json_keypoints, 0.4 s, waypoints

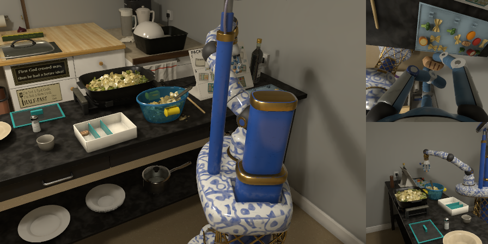R 605 -24 1054, 2 -17 -99, 17 -97 17, 33, tips 0 29 103, 20 11 148, -20 10 148. Base. Camera -1084 323 1690, 87 -4 -50, -3 -100 2
{"arm": {"points": [602.2, -3.5, 1172.3, 600.3, 2.3, 1049.5, 609.3, -49.6, 1058.5], "thumb": [0.0, 28.5, 102.9], "index": [20.2, 11.0, 148.3], "middle": [-20.1, 10.3, 148.5]}, "base": [0.0, 0.0, 0.000]}

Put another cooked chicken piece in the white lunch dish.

{"arm": {"points": [602.0, -2.1, 1172.4, 601.5, -3.9, 1050.9, 607.9, -41.2, 1057.5], "thumb": [0.0, 28.6, 102.9], "index": [16.5, 10.6, 147.3], "middle": [-17.3, 10.4, 147.4]}, "base": [-19.9, 52.2, 0.135]}
